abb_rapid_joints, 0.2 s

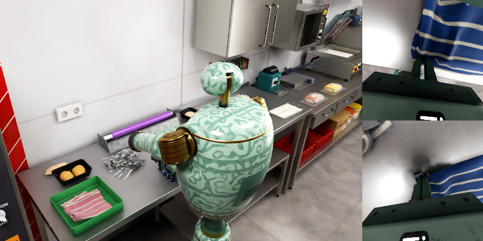R joints 58 6 -89 57 88 -86 -100, 455 -43 15, -2 -2 -100, 1 -100 2, 1. L joints 69 -2 -119 81 86 -71 116, 327 -44 14, 5 -1 -100, 1 -100 1, 10. Torso joints 569. Base. Camera -650 832 1105, 64 -59 -48, -67 -75 3
T_ROB_R: MoveAbsJ [57.7,6.1,-89.1,57.3,88.1,-85.7,-100.4], vmax, fine, tool0;
T_ROB_R: g_MoveTo 1.4;
T_ROB_L: MoveAbsJ [68.8,-2.1,-118.9,81.0,86.3,-71.2,116.1], vmax, fine, tool0;
T_ROB_L: g_MoveTo 10.1;
Set_torso [569.0];
Set_base [0.0,0.0,0.0];

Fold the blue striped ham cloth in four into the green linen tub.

T_ROB_R: MoveAbsJ [57.5,5.8,-89.2,56.5,88.0,-85.5,-100.9], vmax, fine, tool0;
T_ROB_R: g_MoveTo 0.0;
T_ROB_L: MoveAbsJ [68.4,-2.3,-119.1,80.5,86.2,-71.2,115.9], vmax, fine, tool0;
T_ROB_L: g_MoveTo 7.1;
Set_base [-0.1,-0.1,0.0];
